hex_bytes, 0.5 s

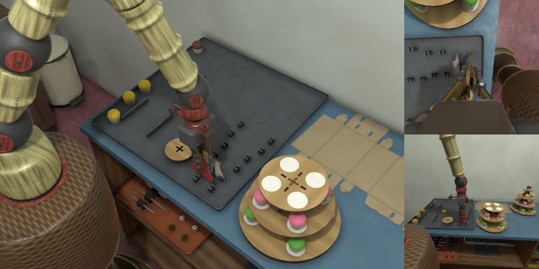R -70 1000 793, 1 100 0, -66 0 -75, 4. Base. Camera 1899, -5 74 67, 100 7 0

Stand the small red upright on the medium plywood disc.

AA077F34B8B47ED7FEFFF800800800
